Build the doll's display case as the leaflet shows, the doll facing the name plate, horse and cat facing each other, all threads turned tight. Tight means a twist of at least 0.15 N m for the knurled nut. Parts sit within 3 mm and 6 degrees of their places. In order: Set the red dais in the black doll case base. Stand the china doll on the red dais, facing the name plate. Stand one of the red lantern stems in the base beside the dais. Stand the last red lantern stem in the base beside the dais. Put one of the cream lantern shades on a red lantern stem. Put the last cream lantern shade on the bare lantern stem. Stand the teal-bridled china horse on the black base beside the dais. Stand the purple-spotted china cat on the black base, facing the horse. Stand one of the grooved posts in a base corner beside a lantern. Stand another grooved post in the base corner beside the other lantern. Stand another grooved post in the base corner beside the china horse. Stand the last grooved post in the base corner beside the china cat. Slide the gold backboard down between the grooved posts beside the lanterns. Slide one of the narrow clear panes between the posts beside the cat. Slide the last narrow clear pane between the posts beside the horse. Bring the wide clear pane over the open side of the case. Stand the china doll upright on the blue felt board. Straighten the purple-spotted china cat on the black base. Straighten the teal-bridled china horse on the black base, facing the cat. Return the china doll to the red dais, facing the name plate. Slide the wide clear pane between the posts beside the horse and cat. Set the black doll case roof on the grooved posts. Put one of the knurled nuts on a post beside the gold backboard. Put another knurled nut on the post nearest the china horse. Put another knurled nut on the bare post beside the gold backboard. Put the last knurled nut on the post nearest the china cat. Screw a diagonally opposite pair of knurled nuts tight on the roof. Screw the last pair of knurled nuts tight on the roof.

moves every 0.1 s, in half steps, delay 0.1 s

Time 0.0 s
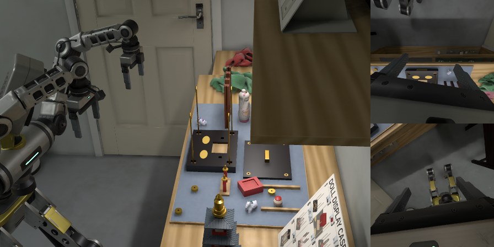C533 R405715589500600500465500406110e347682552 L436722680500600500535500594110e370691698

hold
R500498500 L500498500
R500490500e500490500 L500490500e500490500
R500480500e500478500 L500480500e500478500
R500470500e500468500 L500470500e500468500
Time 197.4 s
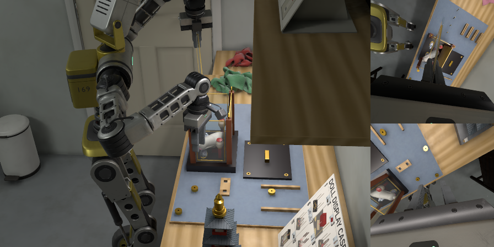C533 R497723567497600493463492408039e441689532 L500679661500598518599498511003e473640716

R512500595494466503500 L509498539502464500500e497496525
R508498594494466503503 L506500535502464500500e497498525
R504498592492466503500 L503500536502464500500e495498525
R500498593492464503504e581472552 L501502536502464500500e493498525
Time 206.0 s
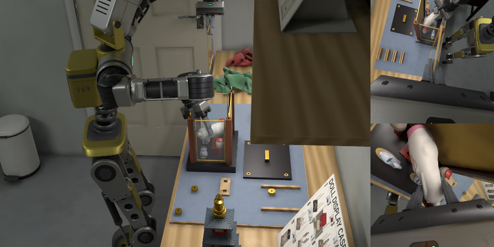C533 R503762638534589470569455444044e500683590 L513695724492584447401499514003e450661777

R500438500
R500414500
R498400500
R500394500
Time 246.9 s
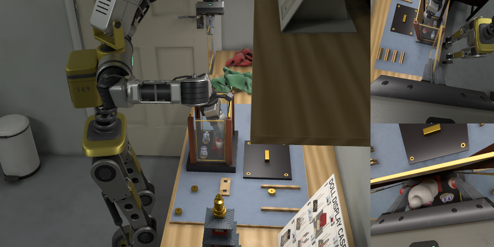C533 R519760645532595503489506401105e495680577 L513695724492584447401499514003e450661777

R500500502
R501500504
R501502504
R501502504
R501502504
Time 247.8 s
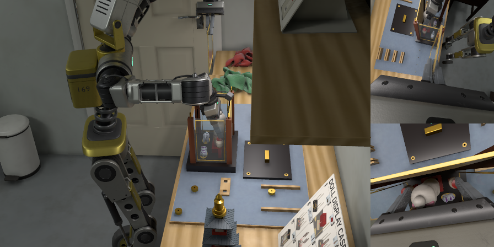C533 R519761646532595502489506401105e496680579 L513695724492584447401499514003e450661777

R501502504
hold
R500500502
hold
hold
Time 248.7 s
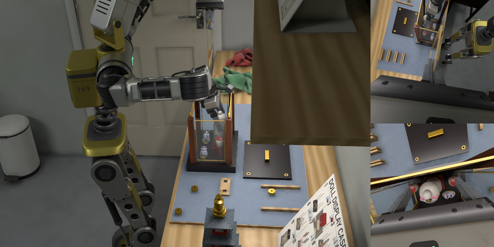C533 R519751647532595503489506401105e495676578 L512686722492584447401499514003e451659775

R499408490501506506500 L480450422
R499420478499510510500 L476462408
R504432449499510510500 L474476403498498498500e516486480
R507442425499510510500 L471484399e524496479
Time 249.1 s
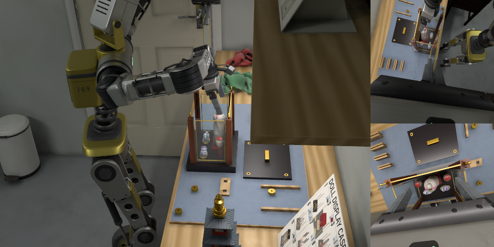C533 R519731643527596501484506401105e490666574 L508676704492585447401500514003e453652770

R510458406499508508500 L471490397498500500500
R513472398499508508500 L471494399e530486466
R513484396499510510500 L471500399e532488464
R515492395499510510500 L473506399
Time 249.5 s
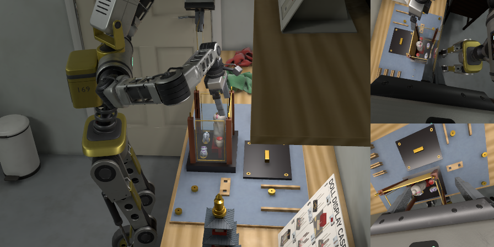C533 R521723622520598500477505403105e480667559 L501675681493584446401500514003e458650764

R515498393501510510500e451520448 L473512401498500500500
R513500392501512510500 L472520403
R513502394500512512500 L474532408
R513504396500512512500 L478546422498500500500
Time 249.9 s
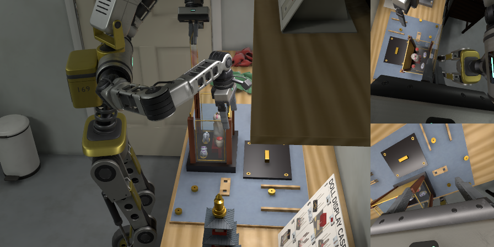C533 R524722598513599500469503405105e469671547 L495679659492584446401500514003e465646753

R509504398500512512500 L487554447e517498472
R506502404502512512500 L493554473
R502500423501510510500 L497534490
R501500443501508508500
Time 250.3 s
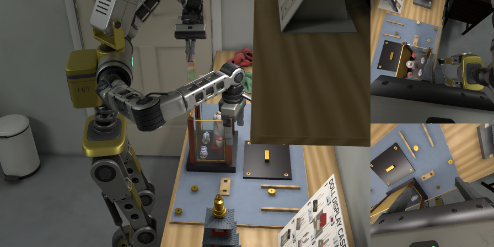C533 R526723576503600500460501408105e463676542 L492690649492583445401500514003e469645746

R500500470
R501500492
hold
hold
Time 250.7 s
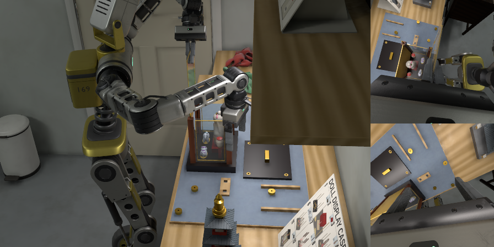C533 R526723571500600501458501409105e461677540 L492690649492583445401500514003e469646746

hold
hold
R500500502
hold
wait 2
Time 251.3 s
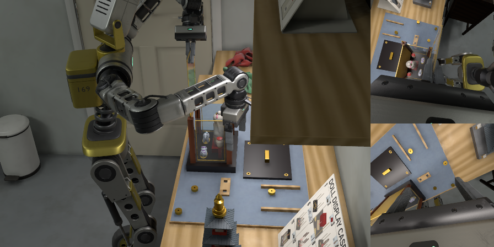C533 R526723571500600500458500409105e461677541 L492690649492583445401500514003e469646746

L502508500
L502516500498498500500
L502520500
L500520500
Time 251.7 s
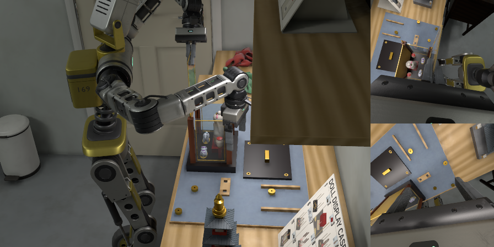C533 R526723571500600500458500409105e461677541 L492693649493583444401500513003e470647747

L500520500
L500518500
hold
hold
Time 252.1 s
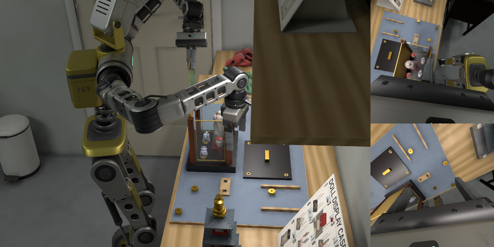C533 R526723571500600500458500409105e461677541 L492697649493583445401500513003e471648747

L500500500
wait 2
L500504500
L500510500
L500512500
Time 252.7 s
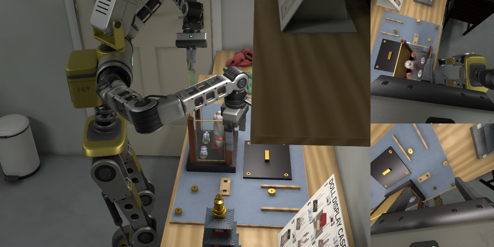C533 R526723571500600500458500409105e461677541 L492697649493583445401500513003e471648747

L500512500
hold
L500502500502502500500
hold
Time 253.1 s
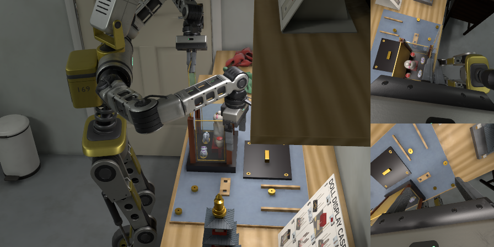C533 R526723571500600500458500409105e461677541 L492700649493583445401500513003e471649747

L500498500500500500500
L500504500
L500526500
L500552500e508510499
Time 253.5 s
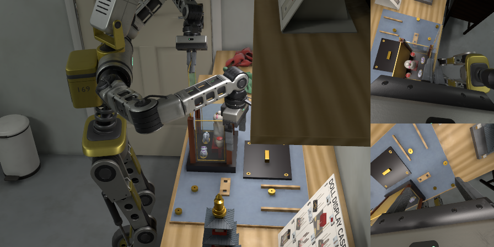C533 R526723571500600500458500409105e461677541 L492701649493583445401500513003e472650747

R502500500 L500564500
L498566500
L498568500
L500568500
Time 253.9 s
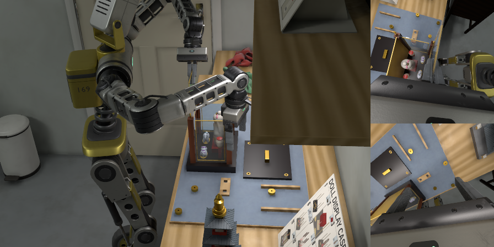C533 R526723571500600500458500409105e461677541 L492715649493583445401500514003e475654746

L500568502
L500568502e517516488
L500566500
L500566500
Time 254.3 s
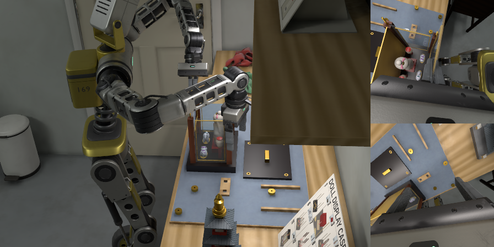C533 R527723571500600500458500409105e461677541 L492731649492583445401500514003e479658743

L500562500
L500554500
L500540500
L500528502
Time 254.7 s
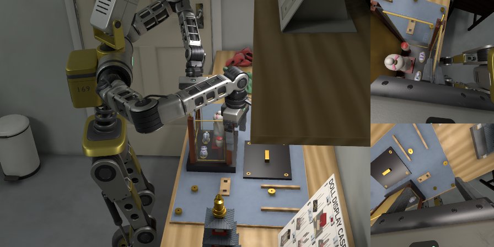C533 R527723571500600500458500409105e461677541 L492743649492583445401500514003e482662741

L500520502
L500518500
L500510500
hold
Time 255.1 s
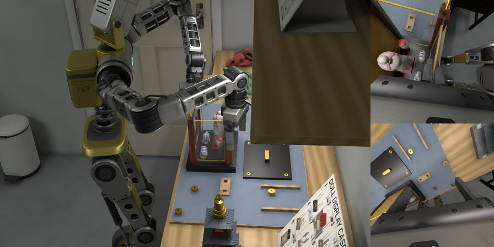C533 R526723571500600500458500409105e461677541 L492748649493583445401500514003e484665739

hold
L500504500500500500517
hold
hold
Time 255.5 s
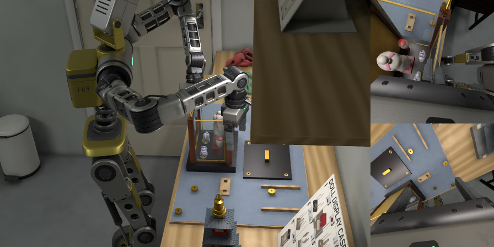C533 R526723571500600500458500409105e461677541 L492748649493583445401500514004e484665739

hold
hold
hold
R503506508500508502500 L498470500
R508516519501516504497 L498436500
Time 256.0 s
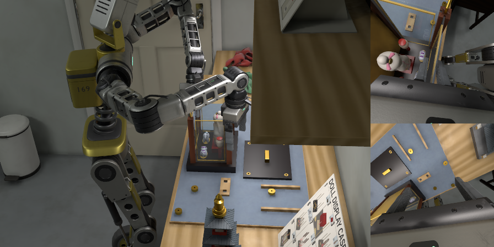C533 R526723571500600500458500409105e461677541 L492748649493584446401500514020e484664739

R518532534502524504500 L500416502500500500500
R526546549502530504500e537494526 L501416510504500499500e470460518
R532558560505534505495e549496534 L504426532514500498500
R537562568505536505500 L507438556520500497500
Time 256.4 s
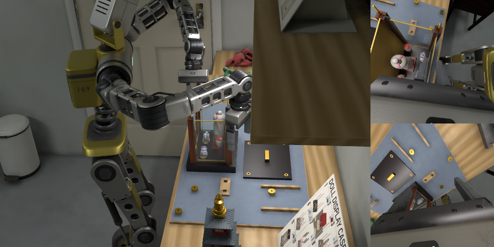C533 R530729578497600502443500418102e467676544 L492732650493584447401501513020e479657743

R539566572505536505495 L516456577520500497500
R542566573507536505500 L522474594520500497500
R541566571506536503495 L525490604516500500500
R541566571506536503500 L527500605514500498500
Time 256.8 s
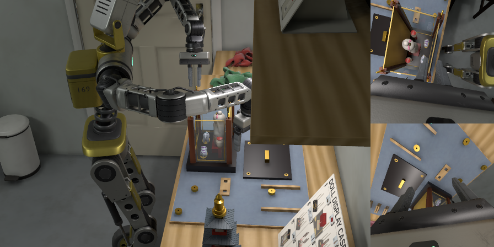C533 R539744594493600507422499437092e480679555 L495722666495591460401501513020e470652752

R541566571506536503495 L530506607514500498500e464512551
R541566571508536501500 L532508607512500498500e465512545
R541564569508536501495 L531508605512500498500
R541562569508536501500 L531508605514500498500
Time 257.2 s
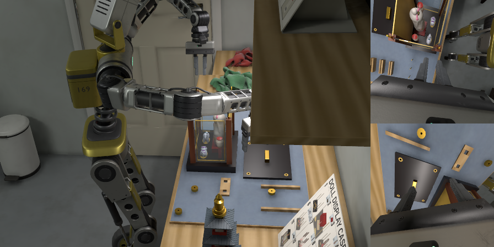C533 R548759610494599514408499461082e491686567 L502722690496595468401501513020e462655764

R541560567506536501495 L531506605516500498500
R537558566506538501500 L531504605518500498500
R534552562508538499495 L531502605518500498500e483522524
R531546555508534497500 L532502607518500498500
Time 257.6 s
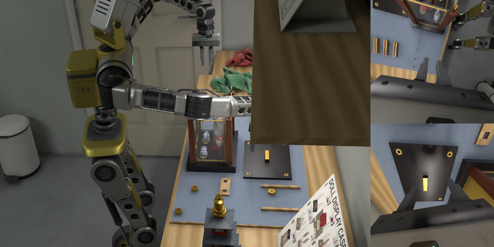C533 R557774627497598521400499492067e499698585 L510723716498598481401500513020e455661773

R523534541506528497495 L534500607520500497500
R513522527506524499500 L533498603522500497500e494520513
R507510511504514499495 L527498589518500498500e497518510
L523498572514500498500
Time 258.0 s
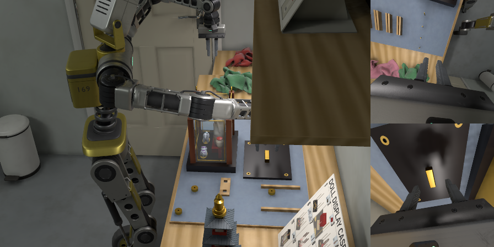C533 R562780634503597525401500512062e499702591 L516723737499600493401500514020e454664776

R500498500500500498495 L513498541510500499500
L503500512
R502500498500500500495
hold
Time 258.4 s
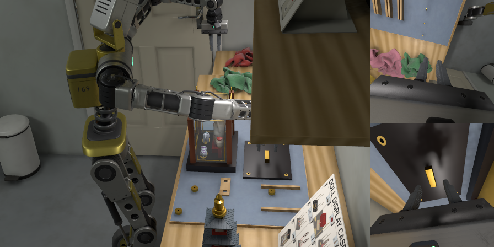C533 R562781635504597526401500514052e499702590 L519723747500600500401500514020e453665777

R500500500500498500495
hold
R500500500
R500502500
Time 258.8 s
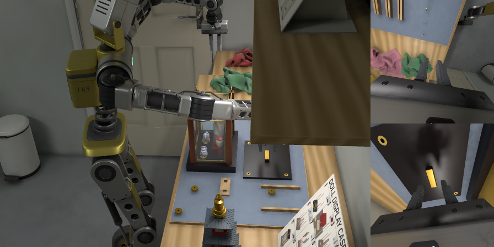C533 R562781635503597526401500513042e499702591 L519723746500600500401500514020e453665776

R500518500
R500534500
R500540502500500500497
R500536500500500500497
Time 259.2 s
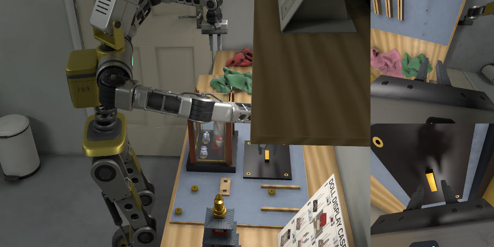C533 R562787635503597526401500513039e499706593 L519723746500600500401500514020e454665776

R498522500
hold
hold
R500500500500502500461
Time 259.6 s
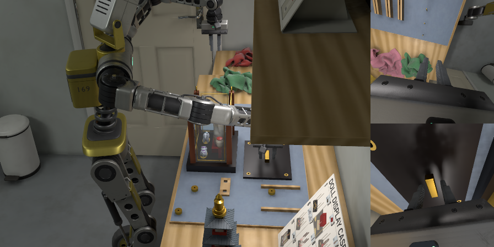C533 R562789635503597526401500513039e499708594 L519723746500600500401500514020e454665776

hold
R500500500500500500500
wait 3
R500464500 L500496498492492501500
R500428500 L499492496484484502500
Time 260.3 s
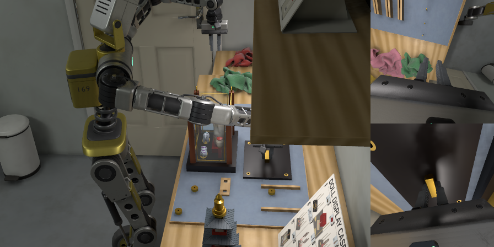C533 R562789635503597526401500513017e499708594 L519723746500600500401500514020e454665776

R502400500e504434467 L499484494478478501500
R498392500e502428471 L499480494476476499500
R498388500 L499474494476474499500
R494388503 L499472494475476497500
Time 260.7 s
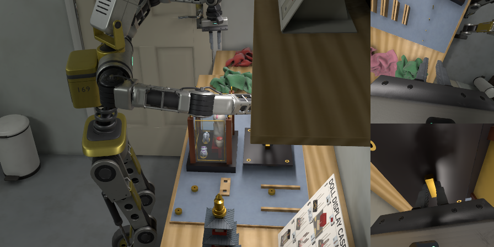C533 R562770635504597526401500513017e500695588 L519720745501599485400500498020e451667779

R492390503 L501472494473476497500
R488392503 L501472494473474495500
R483392506 L503474494475474495500e470508516
R477394509 L503478496477476493500e473506513
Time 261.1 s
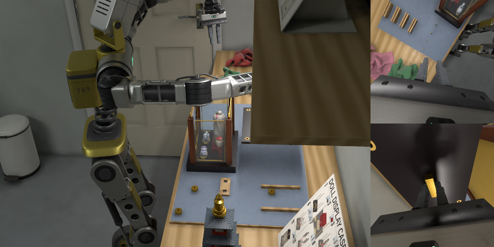C533 R560743635503597526401500513017e497679582 L520713744509593464403500476020e445670783

R467398512 L501482496481480492500
R456404516 L501490496485484494500
R438416520 L502494498492492497500
R423434526
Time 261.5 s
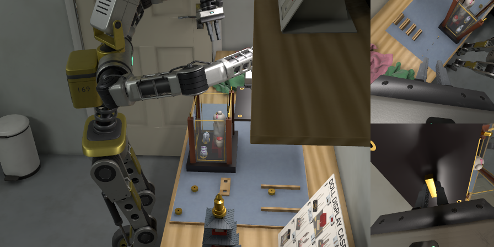C533 R553724638504597526401500513017e494670579 L520710743518587455407501463020e440672785

R411450529e470458473 L500500500500500500500
R405464532e471462475
R401480533e475472479
R401498533e480480482
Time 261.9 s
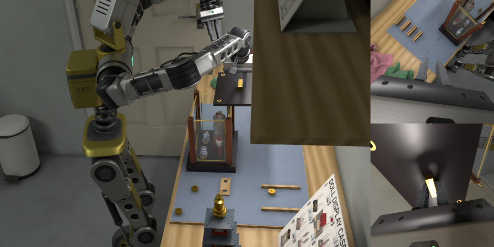C533 R531712645504597525401500514017e486660572 L520709743519587454407500462020e440672785

R409520528
R422540522
R449554514
R473554507
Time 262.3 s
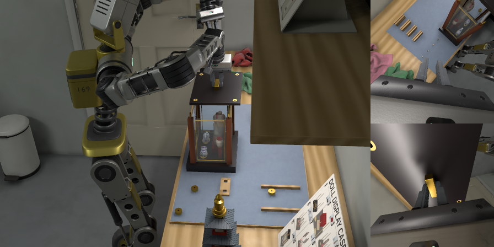C533 R514716650504597525401501514017e484659570 L520709743519587454407500462020e440672785

R488534503
hold
hold
hold
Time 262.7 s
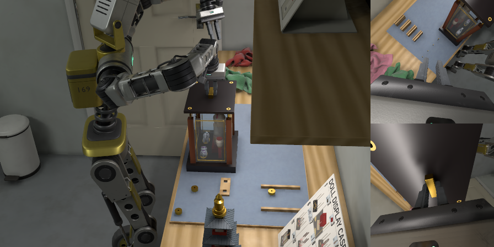C533 R510724651503597526401500513017e485661570 L520709743519587454407500462020e440672785

R500504498
R500510498
R500514498
R500512500
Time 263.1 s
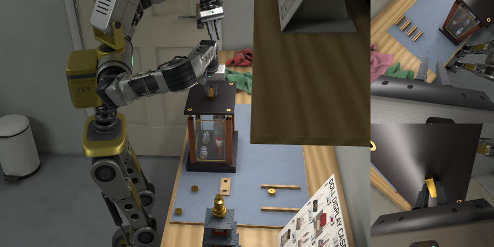C533 R510726651503597526401500513017e485662569 L520709743519587454407500462020e440672785

R500506500
hold
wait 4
R498498498
hold
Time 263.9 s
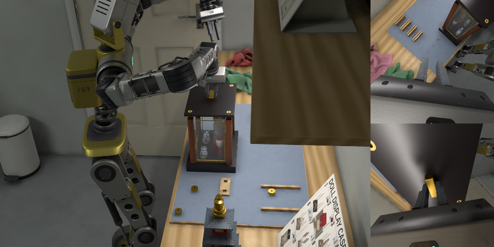C533 R510727651503597526401500513017e486662569 L520709743519587454407500462020e440672785

hold
hold
R500506500
R500516500
R500522500
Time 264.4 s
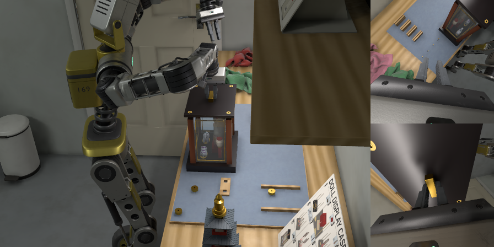C533 R510729651503597526401500513017e486663569 L520709743519587454407500462020e440672785

R500518500e502500504
R500510500
hold
hold
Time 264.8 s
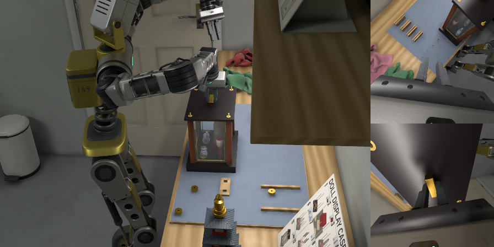C533 R510732651503597526401500513017e487663570 L520709743519587454407500462020e440672785

hold
R500502500500500500510
R500502500500500500508
hold
hold
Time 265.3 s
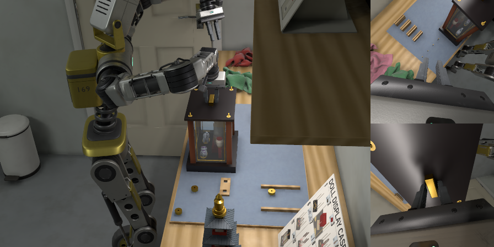C533 R510732651503597526401500513025e487663570 L520709743519587454407500462020e440672785

hold
hold
R500470500
R503440496498502500504
R514436482492508501500
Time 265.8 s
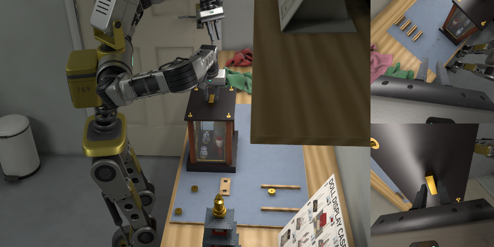C533 R511726651504597525401500514025e485661569 L520709743519587454407500462020e440672785

R528450468486514502510
R546466450486514504500
R562482436488512503503
R569502427492510501500e494508485
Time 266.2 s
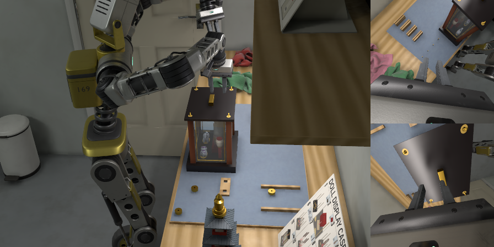C533 R518718642504599517403500523039e484659569 L520709743519587454407500462020e440672785

R567520423492508501503
R563534424494506501500
R559546426494504501500
R555552428494504501500
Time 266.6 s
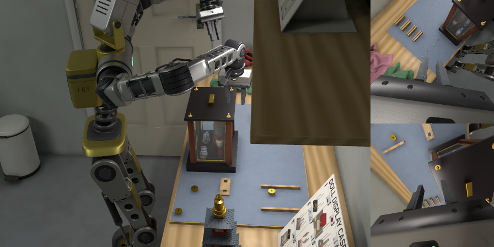C533 R533723625503599512404500528041e483662565 L520709743519587454407500462020e440672785

R552558429494506501504
R546564432496506501500
R544566432496504501500
R542570434496504501500e510530501
